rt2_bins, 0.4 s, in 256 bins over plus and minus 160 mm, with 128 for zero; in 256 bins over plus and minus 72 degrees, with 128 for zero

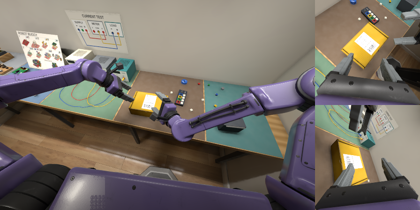R 452 52 1040, 79 55 -26, 43 -19 88, 80. L 488 202 1045, 25 -52 -82, -90 -43 0, 80. Base. Camera 123 9 1463, 59 7 -81, 12 -99 0

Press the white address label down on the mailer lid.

1 128 128 128 128 128 128 38 128 128 128 128 128 128 38 128 128 128
